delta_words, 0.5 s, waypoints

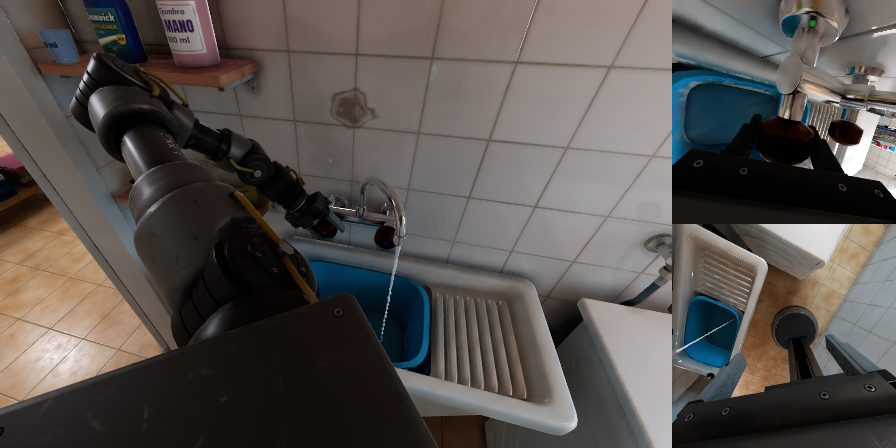R 295 187 77, 0 100 0, 38 0 -92, 110. L -14 515 597, 61 79 7, 78 -58 -21, 61. Camera 1494, 0 63 77, 100 0 0

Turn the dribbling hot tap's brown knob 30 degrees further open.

R right 1 L right 1 up 1 near 1 tipnear 1 tipright 4 close 10
